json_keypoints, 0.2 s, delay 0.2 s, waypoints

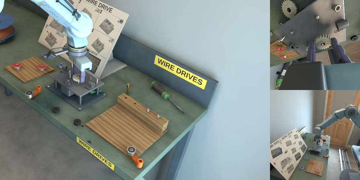R 632 61 88, 0 0 -100, -26 -96 0, 39. Base. Camera -2 -619 707, 68 44 -59, 62 -77 14
{"arm": {"points": [632.1, 60.3, 208.3, 640.2, 89.5, 88.4, 624.5, 32.2, 88.2]}, "base": [0.0, 0.0, 0.000]}

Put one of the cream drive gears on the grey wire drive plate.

{"arm": {"points": [633.1, 59.8, 203.9, 639.2, 84.2, 83.9, 626.3, 36.1, 83.9]}}
